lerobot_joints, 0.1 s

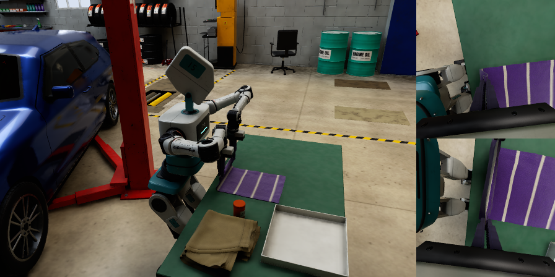R joints 105 33 -96 135 -79 83 12, 275 -96 108, 0 0 -100, 100 -3 0, 6. L joints 110 39 -101 137 102 -81 3, 283 126 108, 0 0 -100, 100 -3 0, 5. Torso joints 287. Base. Camera 707 -1528 1022, -30 86 -42, 95 32 -3
{"right_j1.pos": 105.4, "right_j2.pos": 32.9, "right_j3.pos": -95.9, "right_j4.pos": 135.0, "right_j5.pos": -78.9, "right_j6.pos": 82.7, "right_j7.pos": 12.3, "right_grip.pos": 5, "left_j1.pos": 109.5, "left_j2.pos": 39.4, "left_j3.pos": -100.6, "left_j4.pos": 136.6, "left_j5.pos": 102.1, "left_j6.pos": -80.7, "left_j7.pos": 3.2, "left_grip.pos": 4, "t1.pos": 286.6, "forward.pos": 0.0, "left.pos": 0.0, "turn_left.pos": 0.0}

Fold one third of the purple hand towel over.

{"right_j1.pos": 103.1, "right_j2.pos": 34.0, "right_j3.pos": -96.8, "right_j4.pos": 128.0, "right_j5.pos": -77.1, "right_j6.pos": 83.5, "right_j7.pos": 3.9, "right_grip.pos": 5, "left_j1.pos": 107.4, "left_j2.pos": 38.9, "left_j3.pos": -101.7, "left_j4.pos": 129.3, "left_j5.pos": 103.6, "left_j6.pos": -81.6, "left_j7.pos": -3.7, "left_grip.pos": 0, "t1.pos": 286.2, "forward.pos": -0.1, "left.pos": 0.0, "turn_left.pos": 0.0}
